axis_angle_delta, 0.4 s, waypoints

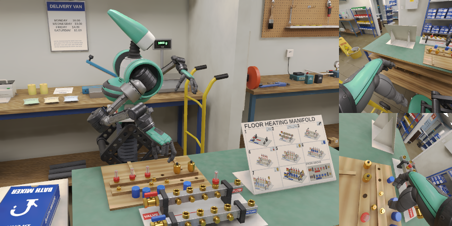R 21 -581 143, -1 -1 -100, 82 -57 0, 44, tips 15 18 125, 24 76 125, 6 77 126, -10 40 66, -21 39 60. L 336 22 263, -39 -38 -84, -66 75 -3, 96, tips 15 12 123, 21 -106 124, 4 -106 125, -13 -107 122, -28 -104 102. Base. Camera -313 -1709 724, 29 90 -31, 95 -30 1

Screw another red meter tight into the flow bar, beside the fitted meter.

right position: -4.4 5.5 -2.2; rotation: 0.02 -0.01 1.00 30.3; gripper: 4.4; thumb: 0.0 0.0 0.0; index: 0.0 0.0 0.0; middle: 0.0 0.0 0.0; ring: 0.0 0.0 0.0; little: 0.0 0.0 0.0
left position: 0.0 -0.1 0.0
base: 0.0 0.0 0.0
